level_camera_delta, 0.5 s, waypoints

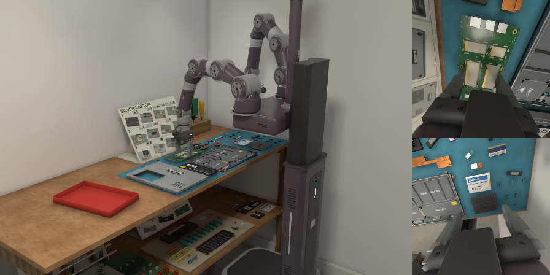R 245 587 2370, 0 100 0, 61 0 80, 94. L -119 763 2190, 0 100 0, 79 0 -61, 69. Base. Camera 785, 0 30 95, 100 0 0

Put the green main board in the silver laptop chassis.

R500500500 L540452505500500500490 B500500500
